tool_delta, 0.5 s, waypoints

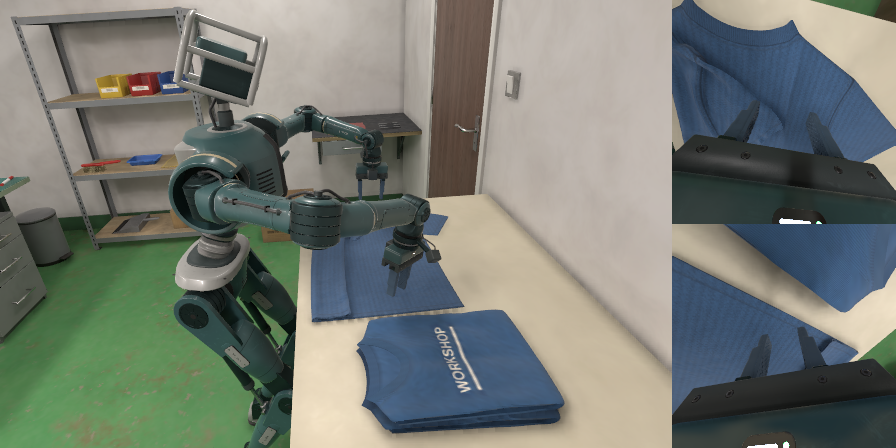R 118 593 839, -17 99 -2, -65 -12 -75, 38. L 96 580 1400, -5 100 0, 100 5 3, 66. Base. Camera 1467, -2 44 90, 100 6 0

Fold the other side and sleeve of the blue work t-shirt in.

R539469490506503545500 L473598496500500500487 B500500500
